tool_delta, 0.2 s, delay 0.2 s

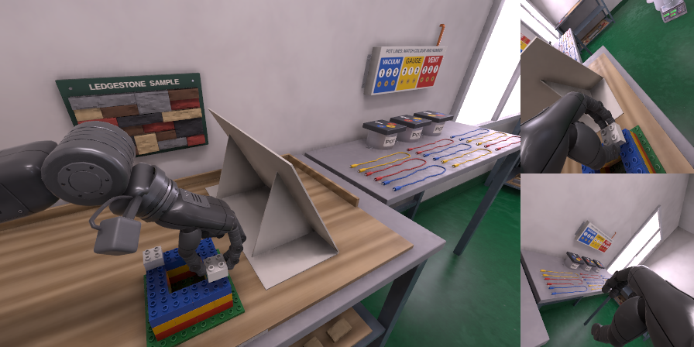R 385 66 261, 20 86 48, 33 -52 79, 50, tips 15 15 124, 24 80 126, 6 80 125, -10 40 66, -21 39 60. L -73 298 249, 1 100 0, -90 1 -43, 27, tips 15 -25 124, 24 -66 126, 7 -67 125, -10 -42 56, -22 -42 51. Base. Camera 426, 0 48 88, 100 1 0

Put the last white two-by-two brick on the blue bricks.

R499500500500500500501t500500500i500500500m500501501r500500500l500500500 L499499504500501500485t502483496i499509498m499507498r500500500l500500500 B500500500
